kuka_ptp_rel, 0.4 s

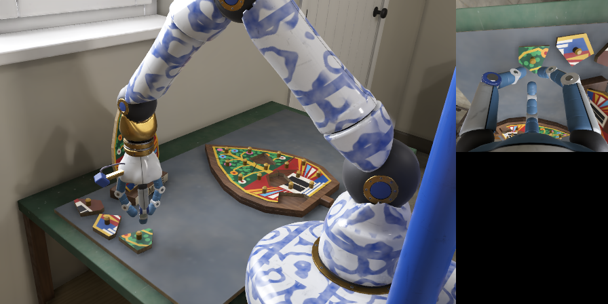R joints -24 38 -14 106 13 39 36, 502 107 91, -1 0 -100, 84 -55 0, 23, tips 0 -20 147, 16 10 147, -17 9 147. Torso joints 509. Base. Camera -137 612 653, 56 -69 -45, -76 -65 6

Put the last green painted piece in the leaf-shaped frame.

PTP_REL {A1 -0.83, A2 1.10, A3 0.21, A4 -0.91, A5 0.17, A6 -0.19, A7 1.00}
SET_base({forward 0.1, left -0.4, turn_left 0.00})
